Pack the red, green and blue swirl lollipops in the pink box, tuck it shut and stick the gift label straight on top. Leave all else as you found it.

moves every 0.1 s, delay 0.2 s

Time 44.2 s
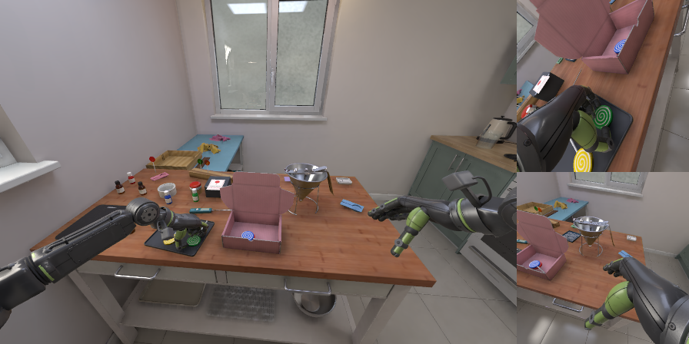C528 R575581326451587508516500599096t515488623i521606624m504606625r487607622l472604602e632566236 L442629360500600500430500429025t516481606i516426607m506456571r490460563l479461557e384581280

Lm500500497r500500497l500500498
hold
L500498499m500500497r499499497l500500498
L500496499
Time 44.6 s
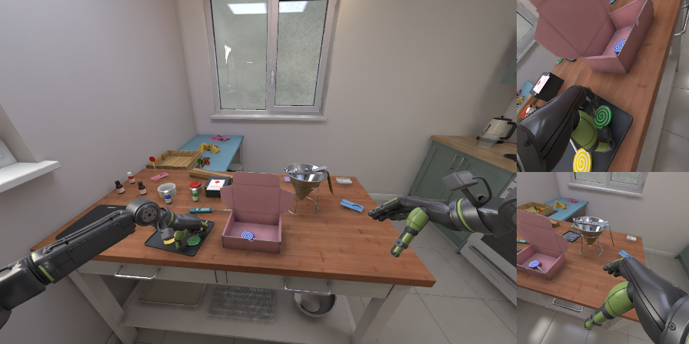C528 R575581326451587508516500599096t515488623i521606624m504606625r487607622l472604602e632566237 L442629360500600500430500429024t516480606i516426607m506456567r491460559l479461554e384581280

L500492499
L499488499m500499498r500499499l500499499
L499484499
L499486499
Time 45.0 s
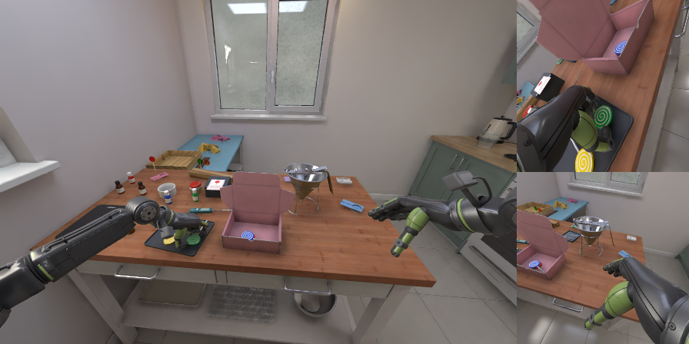C528 R575581326451587508516500599096t515488623i521606624m504606625r487607622l472604602e632566236 L442627359500600500430500429024t516480606i516426607m506456564r490459557l479461552e384580280

L500492500r500498499l500499499
hold
hold
hold
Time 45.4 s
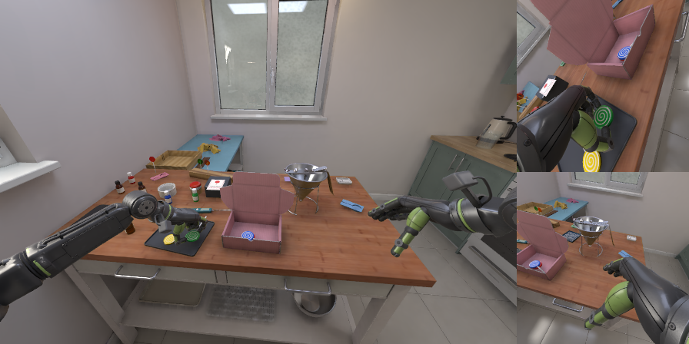C528 R575581326451587508516500599096t515488623i521606624m504606625r487607622l472604602e632566236 L442623360500600500430500429025t516480606i516426607m506455563r490458556l478459551e383579280

L502488499500497500500
L506477499500493500500
L515471498501487500500
L524471495500483501500
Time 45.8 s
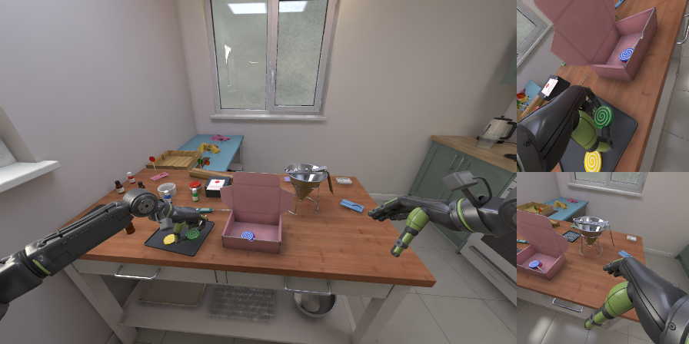C528 R575581326451587508516500599096t515488623i521606624m504606625r487607622l472604602e632566236 L442621360500600500431500427025t516480606i516426607m506455563r490457556l478459551e384578281

L529475489500481501500
L529480481500481500500
L528481471500481500500
L528482465500481500500
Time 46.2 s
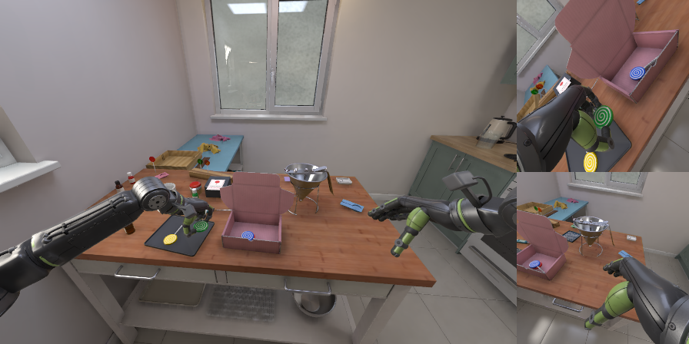C528 R575581326451587508516500599096t515488623i521606624m504606625r487607622l472604602e632566236 L453609356499600500453500412025t516480606i516426607m506455563r490457556l478459551e386575284

L528485468499480500500
L530488477499480499500
L533493490500481500500
L534496502500481500500e543497531
